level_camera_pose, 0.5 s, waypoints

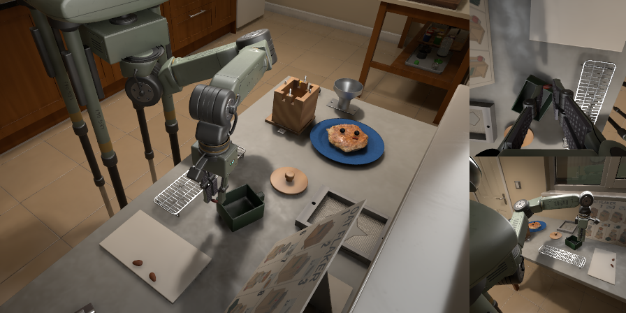R -38 605 536, 0 100 0, -87 0 50, 17. Base. Camera 711, 1 67 74, 100 -1 0
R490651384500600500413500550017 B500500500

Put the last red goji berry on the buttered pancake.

R528648414500600500410500544014
